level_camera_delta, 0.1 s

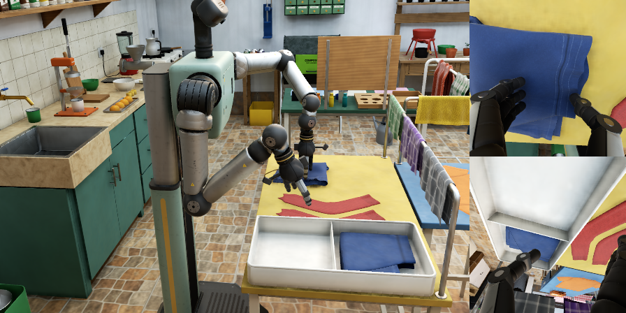R 202 675 1287, 42 91 -5, -18 13 97, 106, tips 0 -21 144, 23 103 128, 0 103 129, -23 104 128. L 286 826 1841, -1 100 0, -15 0 -99, 72, tips 0 46 145, 23 -44 146, 0 -44 147, -23 -44 146. Base. Camera 869, -1 37 93, 100 4 0

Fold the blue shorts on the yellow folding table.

R500500500500500500501t500500501i500499501m500502497r500500501 L500504500500500500501t500501500i500500500m500500500r500500500 B500500500
